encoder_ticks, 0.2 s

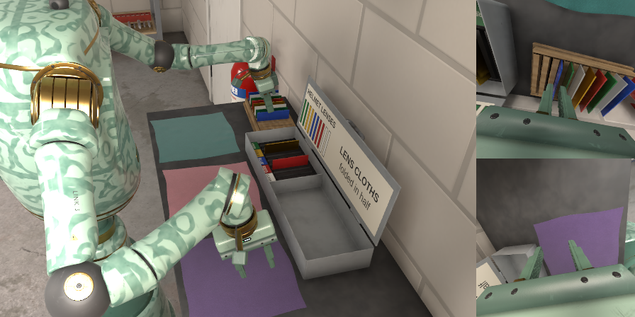R joints -8 63 0 129 85 -103 -23, 351 -382 123, 26 -1 -97, -96 1 -26, 50. L joints 46 28 -34 74 71 -103 49, 583 288 80, 25 -2 -97, 6 100 -1, 12. Torso joints 416. Base. Camera 160 -998 861, 19 78 -59, 97 -24 0
1961,2762,2051,3514,3012,878,1785,50,2575,2367,1662,2888,2855,872,2609,12,416,0,0,2048

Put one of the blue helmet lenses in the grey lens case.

1961,2762,2051,3514,3012,878,1785,50,2566,2360,1657,2867,2830,908,2588,12,416,0,0,2048
